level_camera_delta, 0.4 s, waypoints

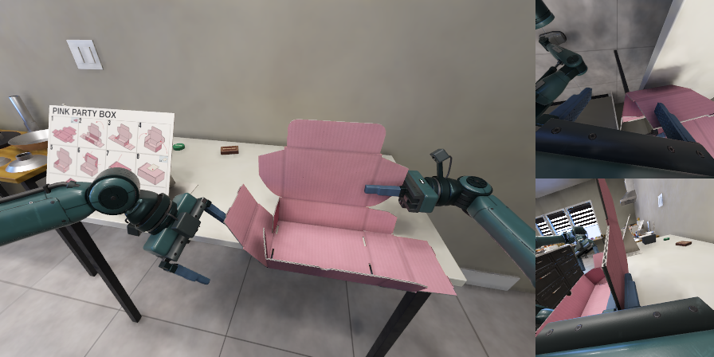R 247 304 427, -98 6 18, 18 1 98, 2. L -106 360 293, 61 79 11, 29 -35 89, 110. Base. Camera 1217, 0 54 84, 100 0 0

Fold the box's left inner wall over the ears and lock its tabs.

R500505500500500499498 L566466508508496511501 B500500500
